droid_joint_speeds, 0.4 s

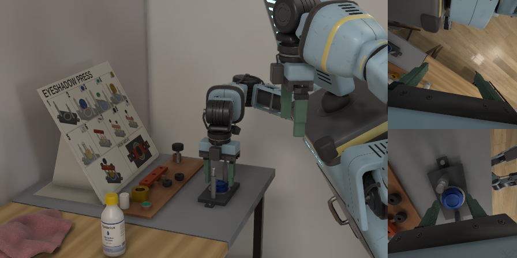R joints 125 58 -90 132 96 -92 10, 384 -229 45, -1 1 -100, -90 43 1, 62. L joints 18 134 65 110 -30 107 -119, 284 231 370, 0 0 -100, 0 100 0, 110. Torso joints 371. Base. Camera 519 1249 693, -4 -95 -31, -100 4 -1

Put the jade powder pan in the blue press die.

[0.43, -0.16, 0.15, -0.28, 0.47, -0.28, -0.09, 0.44, 0.01, 0.01, 0.01, -0.03, 0.01, 0.02, 0.00, 0.00, -0.008, 0.000, 0.000, 0.000]
